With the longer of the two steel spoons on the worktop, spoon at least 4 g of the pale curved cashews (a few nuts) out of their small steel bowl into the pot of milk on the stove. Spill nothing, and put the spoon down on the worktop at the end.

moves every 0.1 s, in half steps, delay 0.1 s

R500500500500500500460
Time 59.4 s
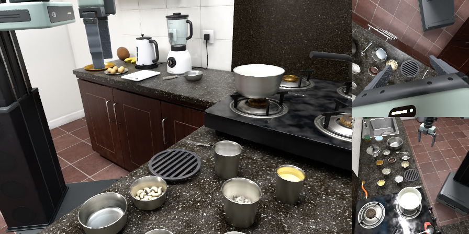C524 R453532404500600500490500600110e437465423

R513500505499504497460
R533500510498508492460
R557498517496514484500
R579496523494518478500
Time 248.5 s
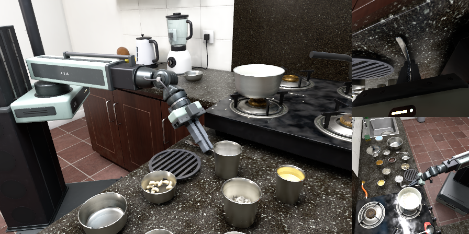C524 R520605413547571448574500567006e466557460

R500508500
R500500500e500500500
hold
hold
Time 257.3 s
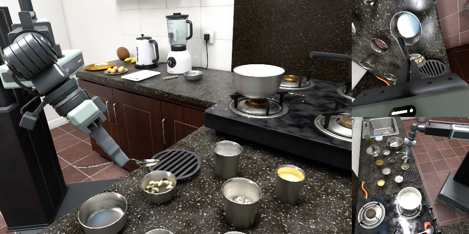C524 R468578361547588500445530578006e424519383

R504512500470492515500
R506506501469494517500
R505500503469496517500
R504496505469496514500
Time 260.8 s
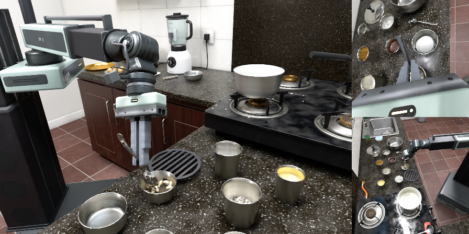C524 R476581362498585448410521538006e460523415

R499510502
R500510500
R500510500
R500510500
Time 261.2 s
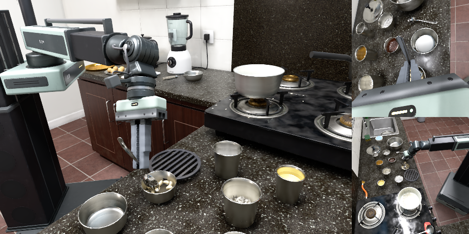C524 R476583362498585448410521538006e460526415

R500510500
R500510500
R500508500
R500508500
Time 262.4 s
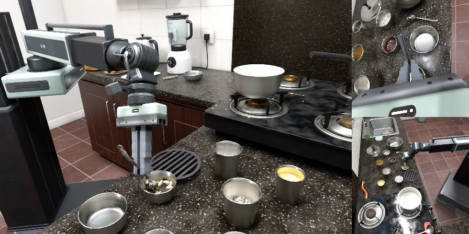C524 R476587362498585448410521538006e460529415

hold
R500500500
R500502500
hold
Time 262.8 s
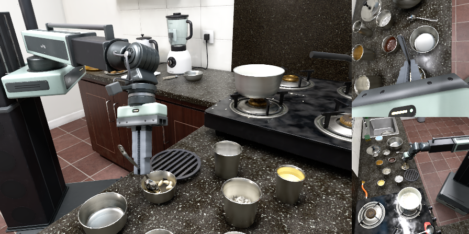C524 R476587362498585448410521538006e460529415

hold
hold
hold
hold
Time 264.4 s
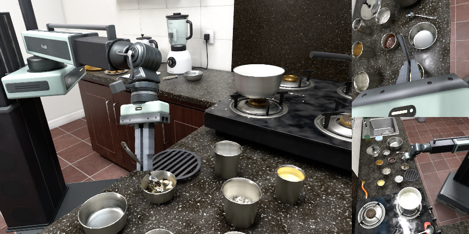C524 R478587366498585447410521538006e461530419

R504500509
R504502509
R502502508
R502502508501500498500
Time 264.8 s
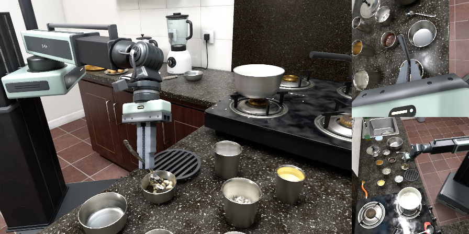C524 R478587368497585448410520538006e462530420

R502502508
R502502508501500498500
R502502508502500497500
R501502505
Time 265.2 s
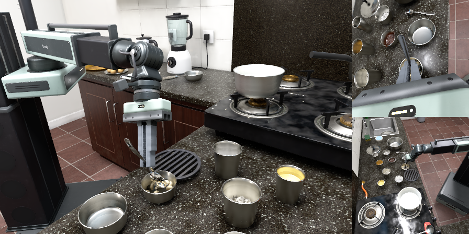C524 R479587369498585448410522538006e462530422

R500502504502502497500
R495504504505504491500
R492506502508504486500
R491508499508504482500
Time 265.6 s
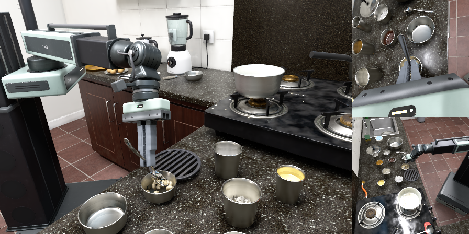C524 R479587370501586449412525540006e460530422

R491506499508504482500
R489508498510506483500
R491508495513506485500
R491508495513504485500
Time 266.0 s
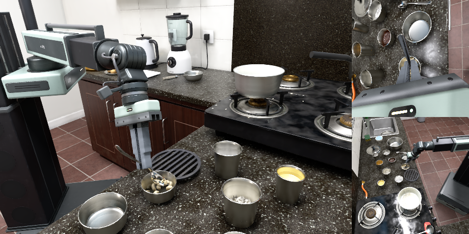C524 R476589370511588454417534545006e452530419

R490508497514504483500
R492508498516504484500
R495508497517504487500
R497506498516504488500
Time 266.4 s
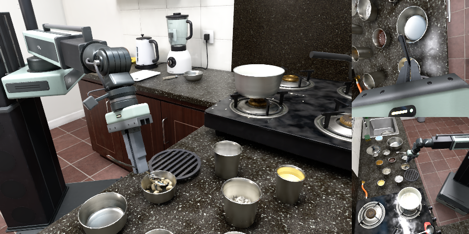C524 R475591369521591463423538552006e445530413

R497506498515502490500
R497506498516502493500
R497506498516500493500
R499504497517500494500
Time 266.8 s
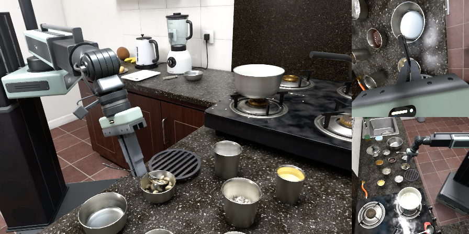C524 R474592369526593474427537558006e441530406

R499504497519500495500
R500504496518496497500
R501504494518494497500
R502504492519492499500
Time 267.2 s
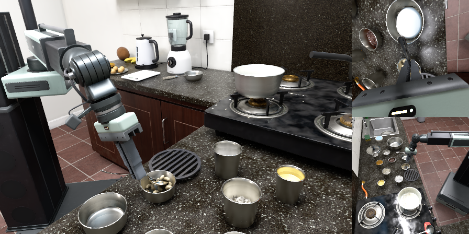C524 R474593368530594487428532562006e439530398

R505504491518490501500
R503502495511494502500
R501500498
hold
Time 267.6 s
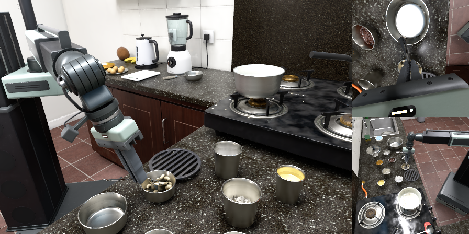C524 R474594366531595500425524561006e441530387

hold
hold
hold
hold
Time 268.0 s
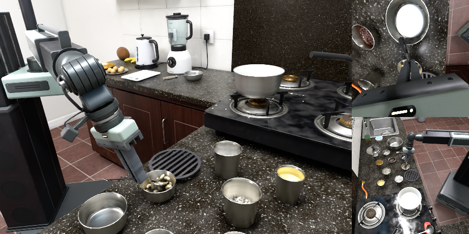C524 R474594366531595500425524561006e441530388

hold
hold
hold
hold
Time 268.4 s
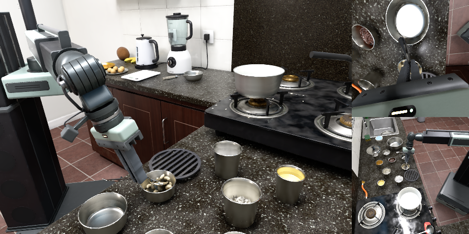C524 R474594366530595500425524561006e441530388

hold
hold
hold
hold
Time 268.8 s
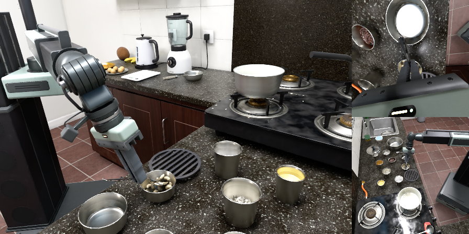C524 R474594366530595500425524561006e441530388

hold
hold
hold
hold
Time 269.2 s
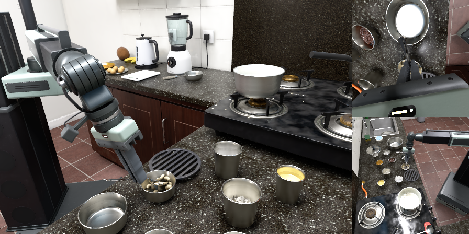C524 R474594366530595500425524561006e441530388

hold
hold
hold
hold
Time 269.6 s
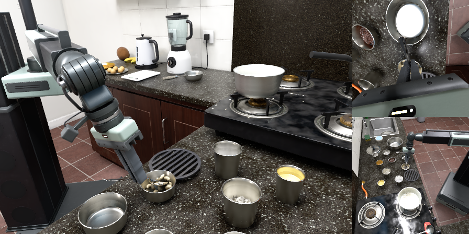C524 R474594366530595500425524561006e441530388

hold
hold
hold
hold
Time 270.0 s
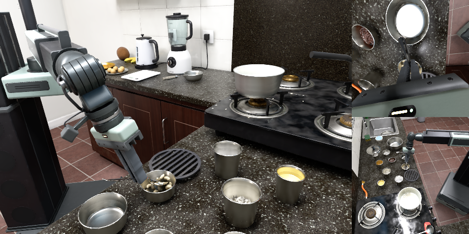C524 R474594366530595500425524561006e441530388

hold
R503500499506496501500
R506500497512490503500
R507500495516486505500
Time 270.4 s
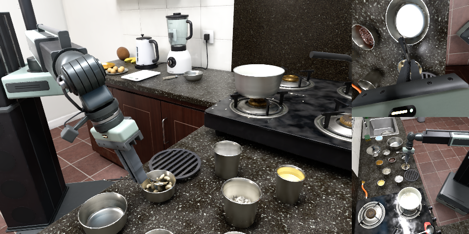C524 R474594366530595502424523561006e441530386

R509500496515484506500
R507498495511486504500
R505496499511492502500
R501494498510496499500
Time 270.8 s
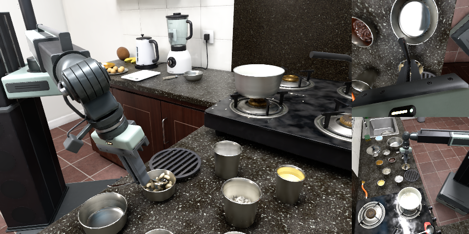C524 R476594365526596515417514554006e446530376

R500494500508498498500
R500496500504500498500
hold
hold
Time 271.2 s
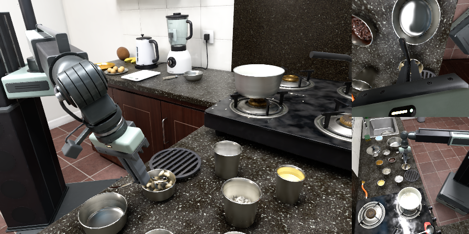C524 R476593364526594521416512553006e446530372

hold
hold
hold
hold
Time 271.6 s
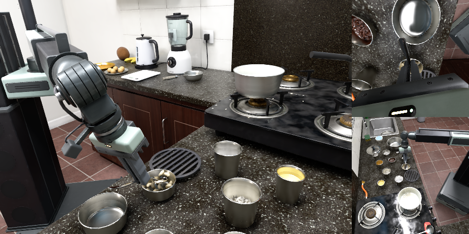C524 R476593364526594520416512554006e446530373

hold
hold
hold
hold
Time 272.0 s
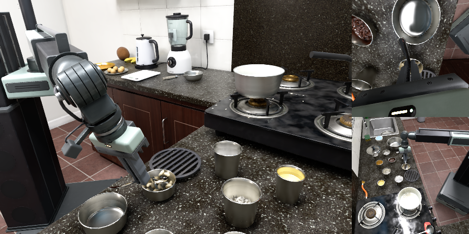C524 R476593364527594520416512554006e446530373

hold
hold
hold
hold
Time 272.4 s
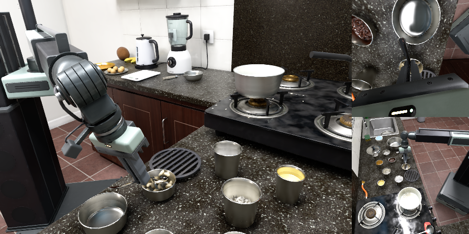C524 R476593364527594520416512554006e446530373

hold
hold
hold
hold
